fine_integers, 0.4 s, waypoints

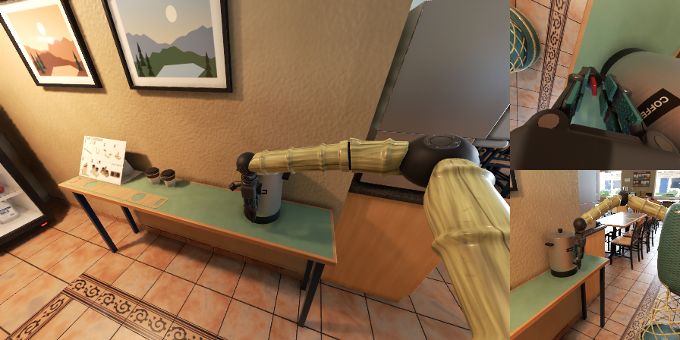R 676 245 936, 14 0 -99, 98 12 14, 28. Base. Camera 135 31 1454, 82 30 -50, 34 -94 0
67617,24467,93613,20114,22686,1386,2804,0,0,0

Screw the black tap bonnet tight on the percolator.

67652,24444,93597,19699,23017,1360,1308,-3,1,0
